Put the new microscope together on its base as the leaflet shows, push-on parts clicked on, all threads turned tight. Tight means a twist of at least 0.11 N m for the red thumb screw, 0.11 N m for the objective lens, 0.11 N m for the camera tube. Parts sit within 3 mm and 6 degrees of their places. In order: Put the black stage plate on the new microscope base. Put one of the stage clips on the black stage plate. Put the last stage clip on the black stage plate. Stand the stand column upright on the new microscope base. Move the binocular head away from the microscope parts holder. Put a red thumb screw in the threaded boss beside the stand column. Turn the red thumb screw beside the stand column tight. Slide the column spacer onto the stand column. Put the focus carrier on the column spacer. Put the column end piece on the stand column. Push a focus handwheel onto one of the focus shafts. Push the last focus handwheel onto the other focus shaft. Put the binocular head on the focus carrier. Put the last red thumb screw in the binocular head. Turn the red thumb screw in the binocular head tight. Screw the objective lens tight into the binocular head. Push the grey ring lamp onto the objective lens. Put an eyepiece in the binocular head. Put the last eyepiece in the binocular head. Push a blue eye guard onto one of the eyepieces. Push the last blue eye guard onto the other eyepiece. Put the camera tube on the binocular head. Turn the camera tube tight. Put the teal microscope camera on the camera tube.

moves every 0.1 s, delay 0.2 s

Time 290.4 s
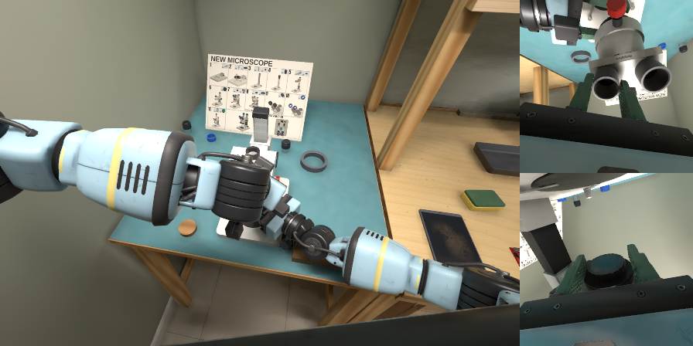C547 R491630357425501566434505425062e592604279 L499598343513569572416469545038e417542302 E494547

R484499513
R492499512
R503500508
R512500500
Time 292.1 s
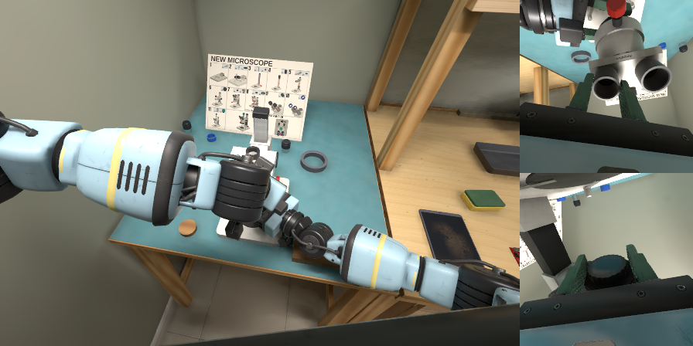C547 R492629358425501566434505425056e592603280 L499598342513569572417469545038e417542302 E494547

hold
R500500500500500500497
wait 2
R499500499500494500500
R499500499500489500500
R499500499500492500500
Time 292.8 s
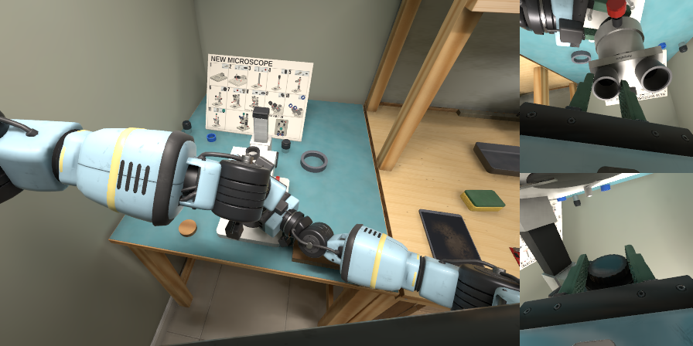C547 R491629358423501563437505423055e593601283 L499598343513569572416469545038e417542302 E494547

hold
R501500499500499500497
hold
hold
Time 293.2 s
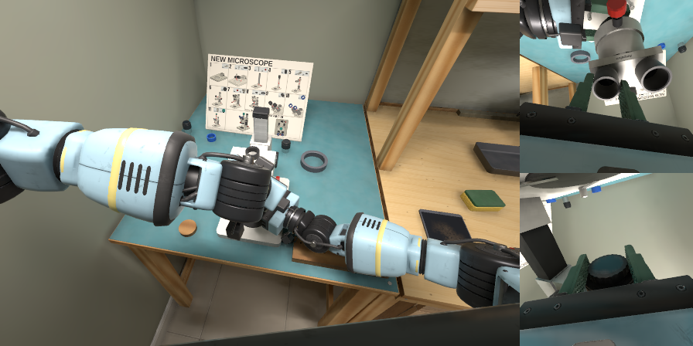C547 R491629358418501558442505419055e594596287 L499598342513568572416469545038e417542302 E494547

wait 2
R500500499500494499500
R499500499499488499500
R499500499499485500500
R500500498500485500500
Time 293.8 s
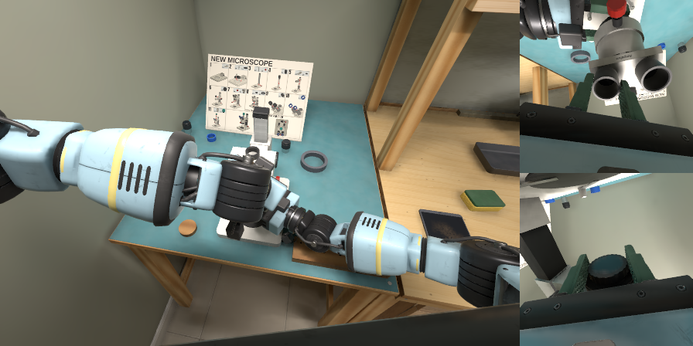C547 R491629358416501554446506416055e594591292 L499598343512568572416469544038e417542302 E494547

R501500498500490499500
hold
hold
R500500500500498500510 L500500499500501500514
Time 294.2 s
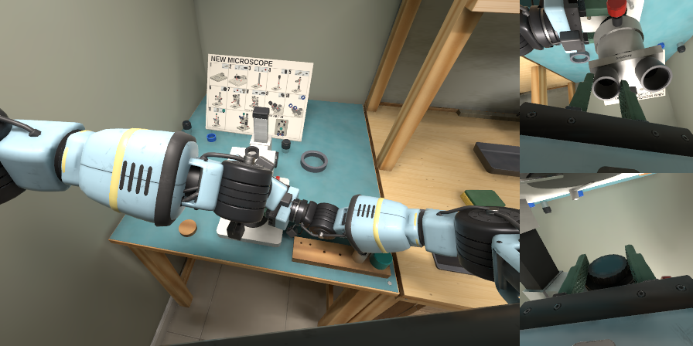C547 R491629357409502540460505409055e592585298 L499598343512568572416468544038e418542302 E494547

hold
R500500500500499500500
hold
R501499499 L499498499
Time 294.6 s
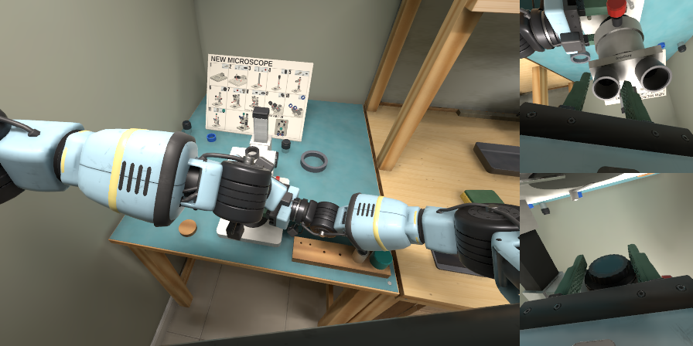C547 R491630358408502539461505408065e592584298 L499598342513568572416468545052e417542302 E494547

R510499495 L498492492
R521499491500501500500 L498489484499500500500
R530499487 L501498472495501501500
R534499488500502500500 L503512464491502502500
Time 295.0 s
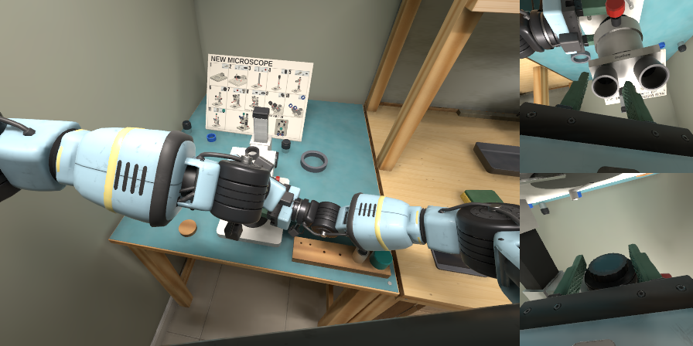C547 R495629355408502540460505408065e596583296 L499595339513569572416469545052e416540301 E494547

R532500500500503498500 L504525460488503502500
R529500514500505497500 L504532458487503502500
R530499525501507496500 L502534457486503503500
R533499527501508495500 L500532457485503503500
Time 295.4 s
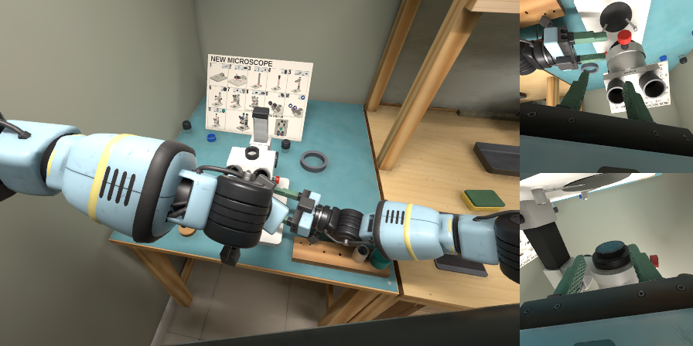C547 R508629354410504543457506410065e606580292 L500602324514578561419474552052e418544302 E494547

R530499522500507496500 L498529455485503503500
R521499515500505498500 L496528454486502504500
R510499508 L493526454486502505500
R503500503 L491524456486502505500
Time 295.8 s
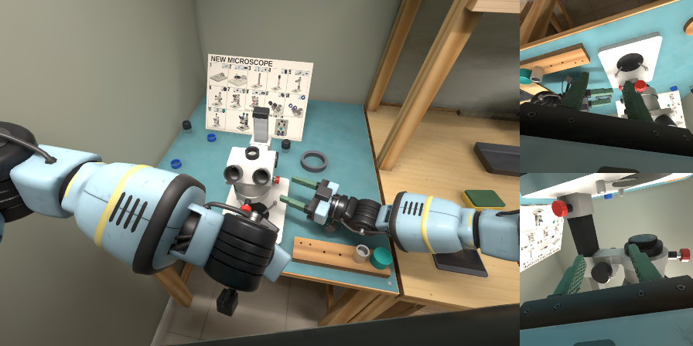C547 R521629364415509553448509415065e610577291 L500615305512590542422482560052e420552302 E494547

L491519462488501504500
L491514467490500504500
L491512469490500504500
L490512469490501504500
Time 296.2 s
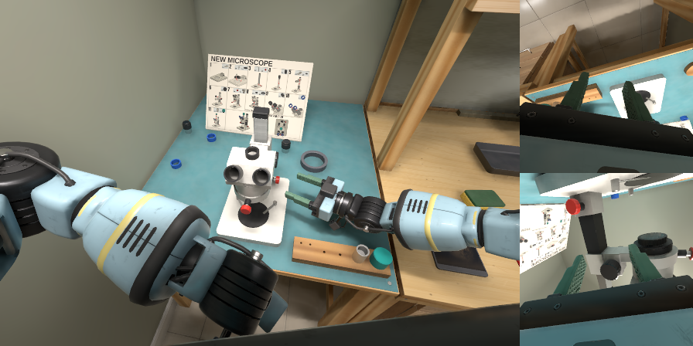C547 R522629365416509554447509416065e610577291 L495625285505597523425489565052e422558301 E494547

L490509474492501504500
L492506480494500503500
L496504489
hold
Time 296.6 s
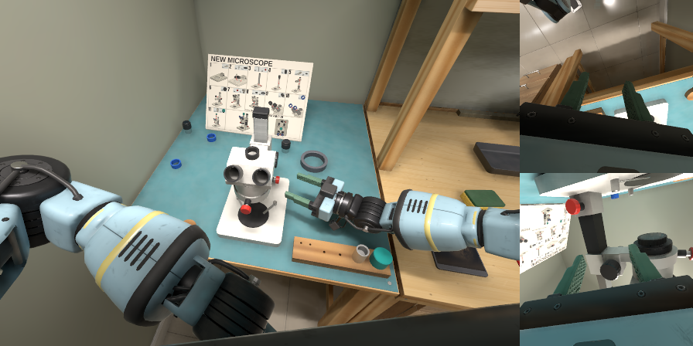C547 R522629365416509554447509416065e610577291 L492629275501599512426493566052e422562300 E494547

hold
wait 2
B501500500
B509498499
B523495497
